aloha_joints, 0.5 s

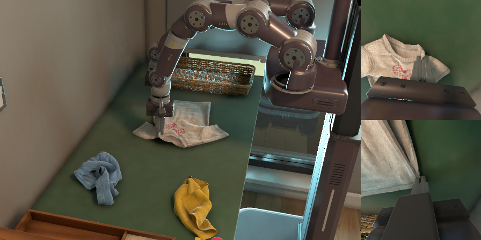R joints -5 87 6 42 0 44 -93, 593 -143 798, 1 0 -100, 99 14 1, 2. L joints -7 61 20 76 0 23 -75, 499 134 832, 0 0 -100, 99 14 0, 3. Torso joints 800. Base. Camera 117 1473 1744, 19 -83 -53, -97 -24 2
[-0.126, 1.063, 0.346, 1.326, -0.003, 0.406, -1.303, 0.03, -0.087, 1.514, 0.107, 0.735, -0.004, 0.775, -1.624, 0.03, 0.800, 0.000, 0.000, 0.000]

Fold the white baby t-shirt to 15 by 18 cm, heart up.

[-0.120, 1.025, 0.339, 1.346, -0.003, 0.432, -1.318, 0.01, -0.087, 1.325, 0.176, 0.899, 0.001, 0.725, -1.613, 0.04, 0.800, 0.000, 0.000, 0.000]
